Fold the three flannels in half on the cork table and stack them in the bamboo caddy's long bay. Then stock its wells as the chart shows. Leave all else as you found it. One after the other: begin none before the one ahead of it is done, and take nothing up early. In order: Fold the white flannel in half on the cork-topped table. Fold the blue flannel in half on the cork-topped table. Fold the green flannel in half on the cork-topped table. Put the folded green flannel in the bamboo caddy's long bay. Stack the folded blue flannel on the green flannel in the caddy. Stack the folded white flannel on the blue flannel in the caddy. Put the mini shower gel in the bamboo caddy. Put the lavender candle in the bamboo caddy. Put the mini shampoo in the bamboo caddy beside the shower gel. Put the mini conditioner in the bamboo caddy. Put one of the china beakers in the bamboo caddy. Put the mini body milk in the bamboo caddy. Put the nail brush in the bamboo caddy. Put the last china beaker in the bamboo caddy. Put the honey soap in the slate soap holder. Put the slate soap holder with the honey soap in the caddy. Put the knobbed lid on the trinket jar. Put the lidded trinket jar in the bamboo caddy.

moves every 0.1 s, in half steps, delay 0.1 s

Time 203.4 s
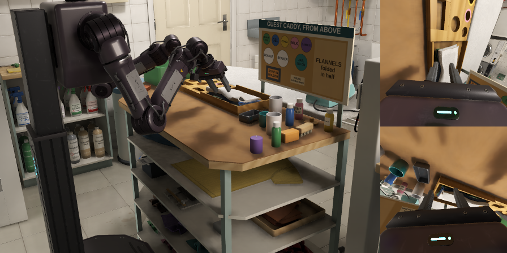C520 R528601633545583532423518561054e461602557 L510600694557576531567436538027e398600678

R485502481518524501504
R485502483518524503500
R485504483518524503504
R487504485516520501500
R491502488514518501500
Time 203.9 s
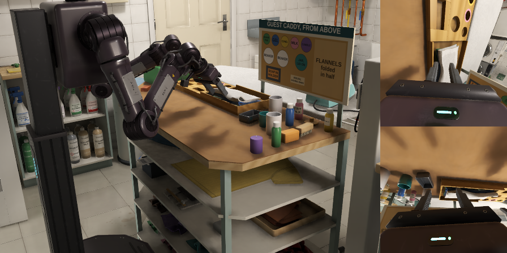C520 R524602629551579535437506577062e457603551 L510600694556577531567436538027e398600678

R492500490510512500500
R494500494506508500500
R496498498
hold
hold
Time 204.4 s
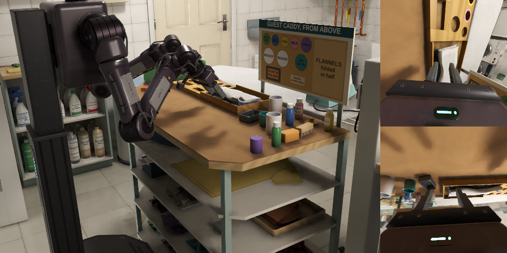C520 R523602627554576536444500583062e454603548 L510600694557576531567436538027e398600678

hold
L500498498498496500500
L502498496496494498503
L506498494490490496500
L508498490486484495505
L513496489482480493500
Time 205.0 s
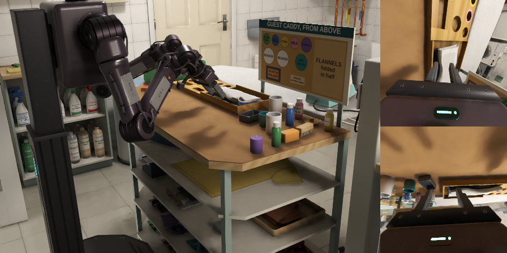C520 R523602628553576536444500583062e454603548 L511600693556577530563437545027e401600677

L515494489480478491507
L515496489478478491500
L515496487478478491500
L517494487478478491500
L515494489478478491504
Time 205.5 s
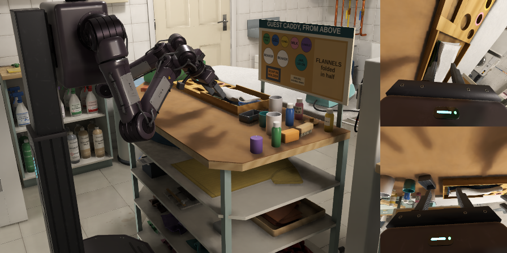C520 R523602628553576536444500583062e454603548 L515600690556578527548443567034e405599674

L515496489478476491500
L515496487478476491500
L515496487478478491500
L515496489478478491505
L515496489480478491500
